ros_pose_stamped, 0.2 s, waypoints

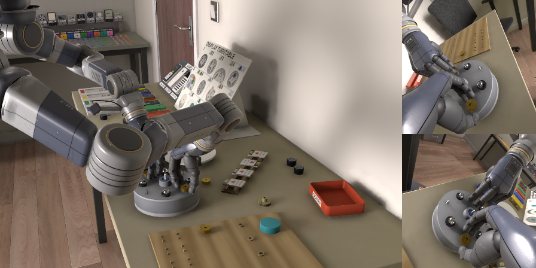R 467 -45 66, 0 0 -100, -53 85 0, 27, tips 15 26 124, 24 68 125, 7 68 125, -10 40 63, -22 40 57. L 380 57 64, 0 0 -100, -52 86 0, 27, tips 15 -26 124, 23 -68 125, 6 -68 125, -10 -40 63, -22 -40 58. Base. Camera 345 -1062 596, 15 92 -36, 99 -17 -2
right_pose: {position: {x: 0.4674, y: -0.0446, z: 0.0656}, orientation: {x: 0.273, y: -0.962, z: 0.001, w: 0.000}}
right_gripper: {position: 0.0273}
right_thumb: {thumb_x: 0.0150, thumb_y: 0.0258, thumb_z: 0.1241}
right_index: {index_x: 0.0240, index_y: 0.0681, index_z: 0.1252}
right_middle: {middle_x: 0.0066, middle_y: 0.0680, middle_z: 0.1251}
right_ring: {ring_x: -0.0099, ring_y: 0.0403, ring_z: 0.0629}
right_little: {little_x: -0.0217, little_y: 0.0399, little_z: 0.0574}
left_pose: {position: {x: 0.3804, y: 0.0574, z: 0.0644}, orientation: {x: 0.268, y: -0.963, z: 0.000, w: 0.002}}
left_gripper: {position: 0.0272}
left_thumb: {thumb_x: 0.0146, thumb_y: -0.0259, thumb_z: 0.1240}
left_index: {index_x: 0.0234, index_y: -0.0682, index_z: 0.1250}
left_middle: {middle_x: 0.0059, middle_y: -0.0680, middle_z: 0.1245}
left_ring: {ring_x: -0.0098, ring_y: -0.0404, ring_z: 0.0629}
left_little: {little_x: -0.0219, little_y: -0.0396, little_z: 0.0575}
base: {forward: 0.0000, left: 0.0000, turn_left: 0.000}

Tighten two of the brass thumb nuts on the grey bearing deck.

right_pose: {position: {x: 0.4675, y: -0.0440, z: 0.0650}, orientation: {x: 0.456, y: -0.890, z: 0.001, w: 0.001}}
right_gripper: {position: 0.0275}
right_thumb: {thumb_x: 0.0152, thumb_y: 0.0262, thumb_z: 0.1242}
right_index: {index_x: 0.0240, index_y: 0.0681, index_z: 0.1251}
right_middle: {middle_x: 0.0065, middle_y: 0.0673, middle_z: 0.1250}
right_ring: {ring_x: -0.0099, ring_y: 0.0403, ring_z: 0.0649}
right_little: {little_x: -0.0215, little_y: 0.0402, little_z: 0.0581}
left_pose: {position: {x: 0.3817, y: 0.0586, z: 0.0649}, orientation: {x: 0.455, y: -0.891, z: 0.000, w: 0.003}}
left_gripper: {position: 0.0275}
left_thumb: {thumb_x: 0.0145, thumb_y: -0.0257, thumb_z: 0.1241}
left_index: {index_x: 0.0233, index_y: -0.0683, index_z: 0.1250}
left_middle: {middle_x: 0.0059, middle_y: -0.0678, middle_z: 0.1255}
left_ring: {ring_x: -0.0098, ring_y: -0.0404, ring_z: 0.0649}
left_little: {little_x: -0.0218, little_y: -0.0400, little_z: 0.0583}
